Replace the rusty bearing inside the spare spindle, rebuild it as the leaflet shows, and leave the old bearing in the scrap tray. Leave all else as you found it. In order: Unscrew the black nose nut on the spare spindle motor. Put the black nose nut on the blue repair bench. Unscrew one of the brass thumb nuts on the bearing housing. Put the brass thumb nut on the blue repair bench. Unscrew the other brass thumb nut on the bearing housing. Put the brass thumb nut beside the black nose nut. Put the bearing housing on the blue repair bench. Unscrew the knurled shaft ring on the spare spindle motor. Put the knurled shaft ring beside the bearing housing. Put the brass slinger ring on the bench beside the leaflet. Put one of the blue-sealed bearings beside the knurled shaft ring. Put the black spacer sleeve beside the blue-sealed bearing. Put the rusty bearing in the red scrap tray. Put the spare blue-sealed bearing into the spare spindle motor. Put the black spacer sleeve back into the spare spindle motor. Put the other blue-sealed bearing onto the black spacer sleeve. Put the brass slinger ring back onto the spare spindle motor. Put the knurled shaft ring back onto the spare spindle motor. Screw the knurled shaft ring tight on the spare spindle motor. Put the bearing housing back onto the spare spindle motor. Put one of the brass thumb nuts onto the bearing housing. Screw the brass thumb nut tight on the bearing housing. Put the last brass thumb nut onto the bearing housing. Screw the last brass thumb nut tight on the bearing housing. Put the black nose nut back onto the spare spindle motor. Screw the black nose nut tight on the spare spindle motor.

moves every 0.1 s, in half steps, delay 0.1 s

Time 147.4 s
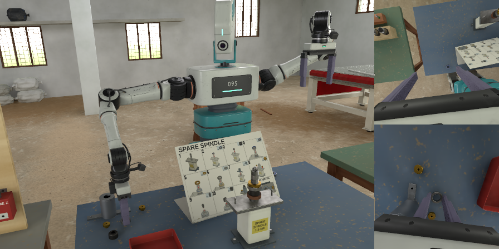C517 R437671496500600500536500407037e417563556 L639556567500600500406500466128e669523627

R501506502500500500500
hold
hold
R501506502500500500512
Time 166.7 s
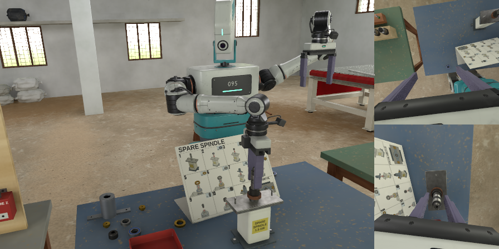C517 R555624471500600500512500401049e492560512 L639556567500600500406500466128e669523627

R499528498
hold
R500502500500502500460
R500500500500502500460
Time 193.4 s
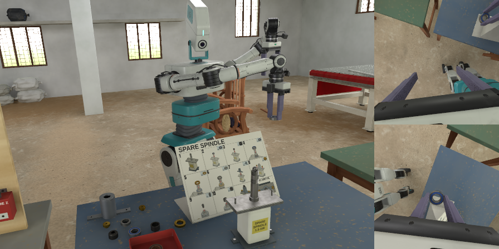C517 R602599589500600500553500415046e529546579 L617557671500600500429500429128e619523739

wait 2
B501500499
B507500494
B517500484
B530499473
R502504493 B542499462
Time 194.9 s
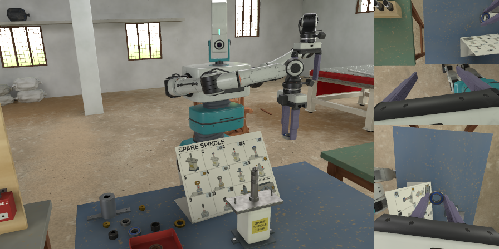C517 R596599516500600500521500402046e523546529 L639557588500600500409500458128e665523646

B534499468
B522500479
B510500491
R502496506 L500498506
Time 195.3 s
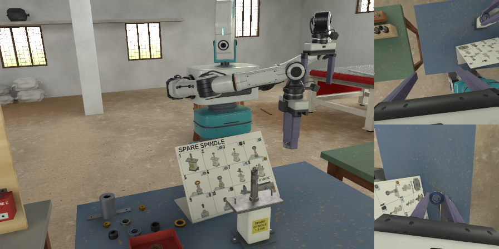C517 R591599498500600500512500401046e521546520 L639557567500600501406500466128e670523627

hold
hold
L499500498
hold
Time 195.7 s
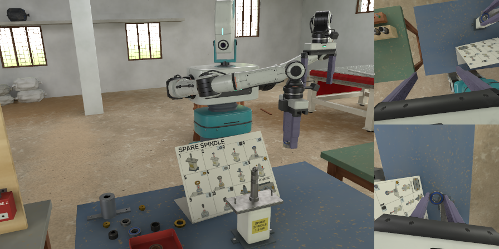C517 R592599499500600500513500401046e521546521 L639557568500600500406500466128e670523628

hold
hold
R488496489
R471490478
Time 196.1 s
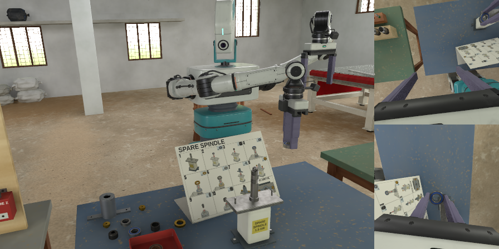C517 R591598498500600500513500401046e520546521 L640557568500600500406500466128e670523628

R452484466
R437482452
R420482439
R409486432
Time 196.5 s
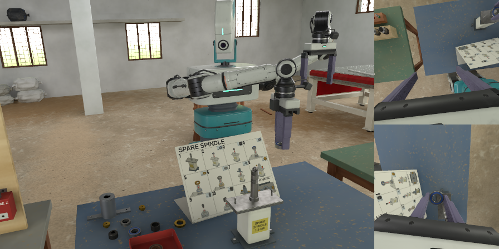C517 R577595488500600500513500401046e509544517 L640557568500600500406500466128e670523628

R406494429
R411506433
R429524446
R448538461
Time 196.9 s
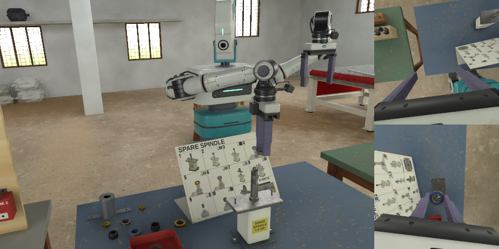C517 R558596474501600500513500401046e497546514 L639557568500600500406500466128e670523628

R472540480
R489534493
R499520498
hold
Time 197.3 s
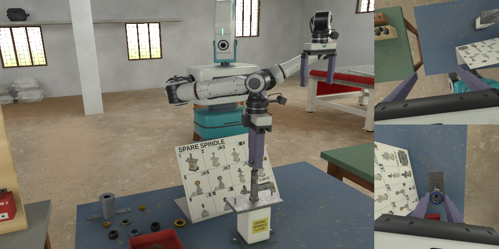C517 R555604471500600500513500401046e493550513 L639557568500600500406500466128e670523628

hold
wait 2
R500508500
R498520501
R498528501
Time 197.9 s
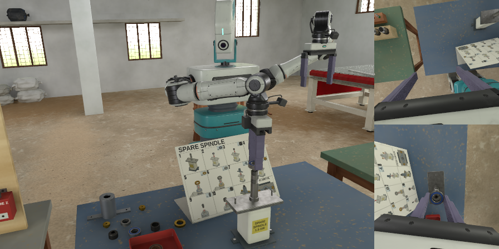C517 R555606471500600500513500401046e493551513 L639557568500600500406500466128e670523628

R500528500
R501534502
R501540502
R500548500
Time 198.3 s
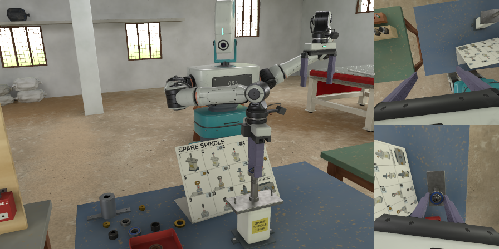C517 R555613471500600500513500401046e492554512 L639557568500600500406500466128e670523628

R500554500
R500556500
R500552500
R500546500
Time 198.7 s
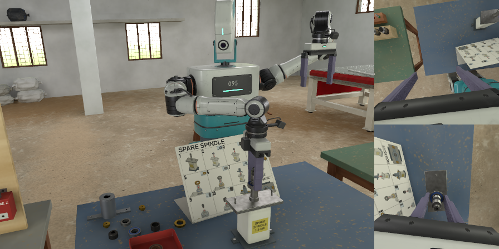C517 R555625471500600500513500401046e492560512 L639557568500600500406500466128e670523628

R500538500
R500526500
R500518500
hold
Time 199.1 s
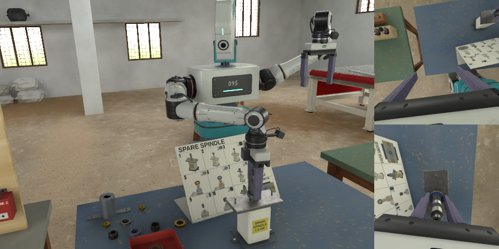C517 R555632471500600500513500401046e492563512 L639557568500600500406500466128e670523628

hold
hold
R500504500500500500519
hold
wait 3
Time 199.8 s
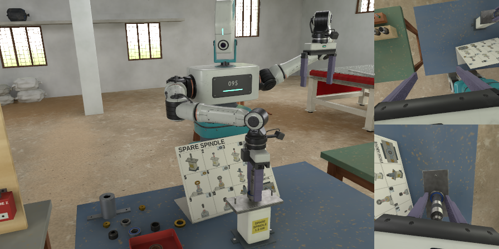C517 R555632471500600500513500401065e492563512 L639557568500600500406500466128e670523628

R500498500
R500488500
R499472498
R500450500
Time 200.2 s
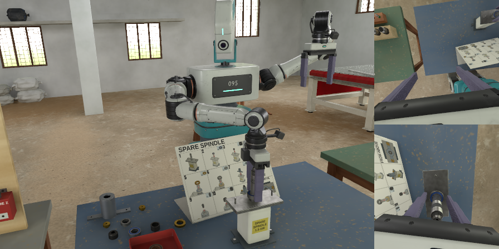C517 R555629471500600500513500401065e491562512 L639557568500600500406500466128e670523628

R500428500
R500412500
R500404500
R498406501500500500488
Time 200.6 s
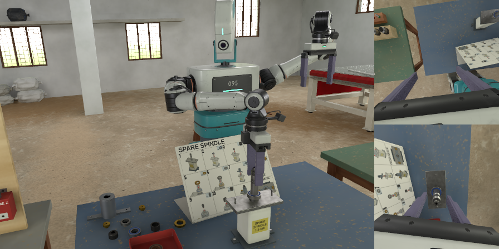C517 R555611471500600500513500401065e492553512 L639557568500600500406500466128e670523628

R494414502
R480432505
R458456508
R430484511
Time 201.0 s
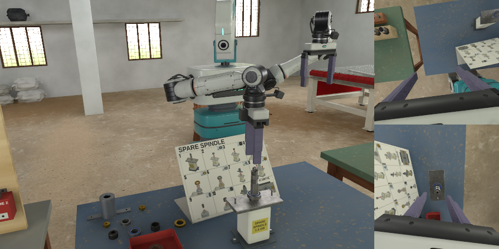C517 R550596472500600499513499401053e489547513 L640557568500600500406500466128e670523628

R406510515
R392532518
R388546518
R388556519503500501500
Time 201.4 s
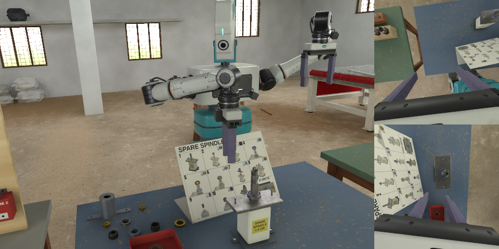C517 R528602476501600499513499401053e465551516 L639557568500600500406500466128e670523628

R390564519
R394570517
R398572516
R400574517
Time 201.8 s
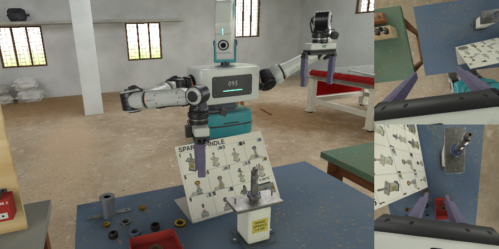C517 R504617480500600499513499401053e444558525 L639557568500600500406500466128e670523628

R402578517
R406584515
R410586516
R414590515
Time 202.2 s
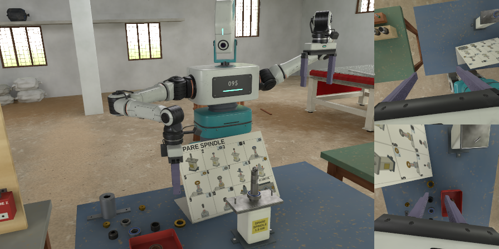C517 R484635483500600500513500401053e431563537 L639557568500600500406500466128e670523628

R420594513
R432594511
R450586509
R468572507
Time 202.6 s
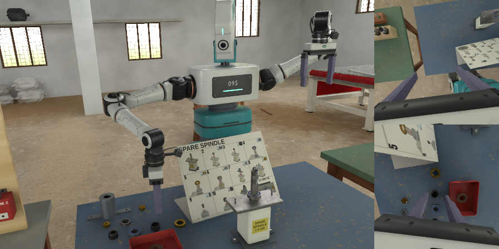C517 R469655486500600500513500401053e426566543 L639557568500600500406500466128e670523628

R484552501
R496530499e504500494
hold
R502500499
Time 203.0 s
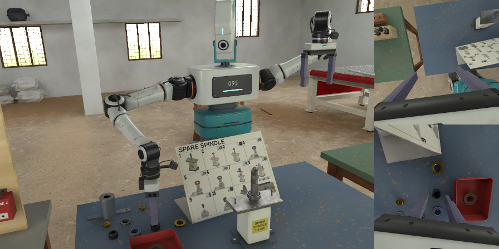C517 R467663486500600500513500401053e426567543 L639557568500600500406500466128e670523628

hold
hold
R500512500
R500526500
R500534500
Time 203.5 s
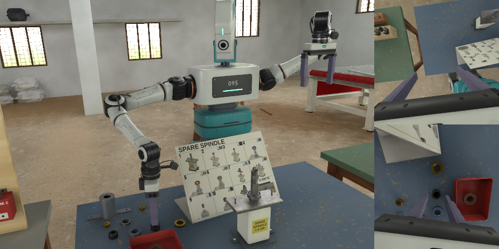C517 R467664486500600500513500401053e427568542 L639557568500600500406500466128e670523628

R500536500
R501532502
R500522500
hold
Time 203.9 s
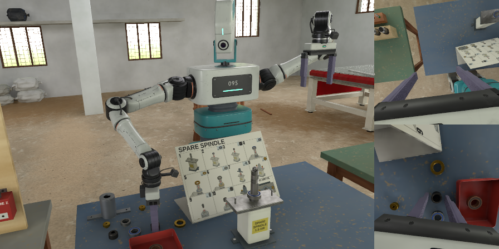C517 R467671486500600500513500401053e428570541 L639557568500600500406500466128e670523628

R500502500500500500460
R500500500500500500460
R500500500500500500460
R500500500500500500460
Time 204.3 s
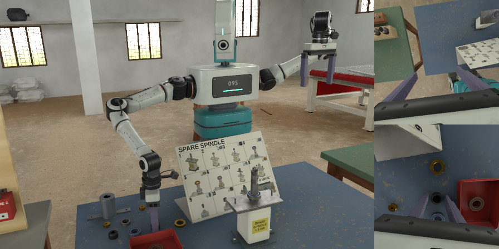C517 R467672486500600500513500401034e428570541 L639557568500600500406500466128e670523628

R500500500500500500490
R500500500500500500490
R500498500500500500490
R500484500
R502464499
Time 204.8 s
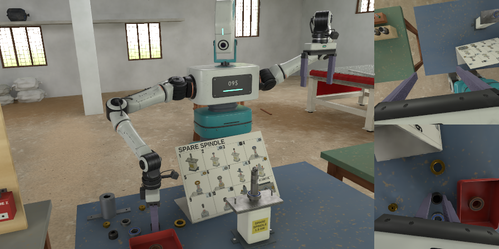C517 R467671486500600500513500401033e428570541 L639557568500600500406500466128e670523628

R512442498
R524424496
R544408491
R558402491
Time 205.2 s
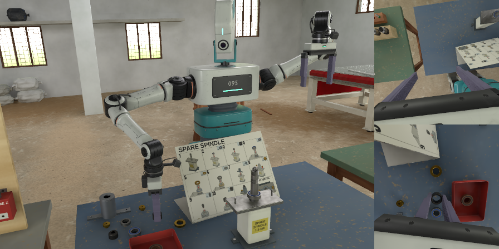C517 R472655485500600500513500401033e427566542 L639557568500600500406500466128e670523628

R573404490
R578408488
R582412487e543480453
R586416485
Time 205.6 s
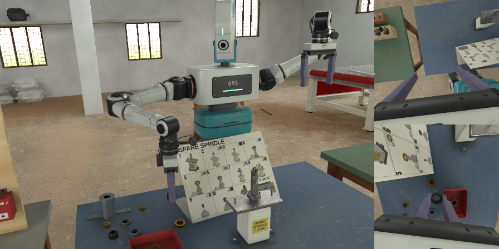C517 R489635483500600500513500401033e434563534 L639557568500600500406500466128e670523628

R590418484
R592420483
R594424485
R596428484
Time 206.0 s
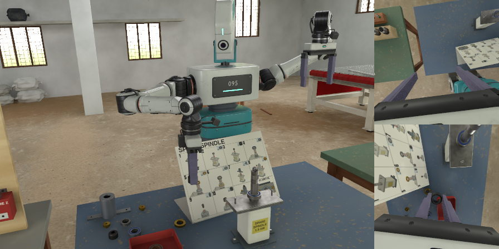C517 R509617479500600500513500401033e448558523 L639557568500600500406500466128e670523628

R598430483
R600434483
R604440483
R606446483
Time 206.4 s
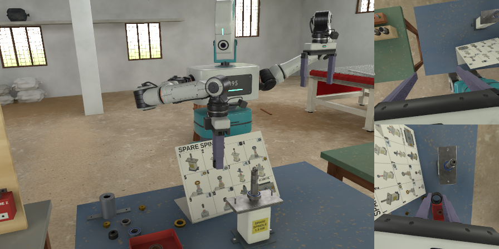C517 R531602476500600501513501401033e469552515 L639557568500600500406500466128e670523628

R602460482
R594478485
R574504487
R551524489
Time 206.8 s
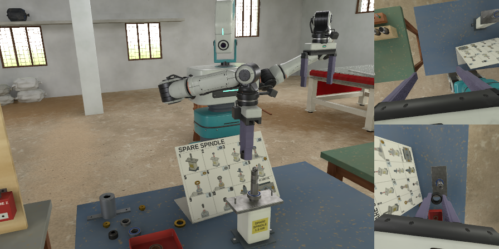C517 R551597472500600501513501401033e491547513 L640557568500600500406500466128e670523628

R527534493
R509532497
R502518499
R500506500
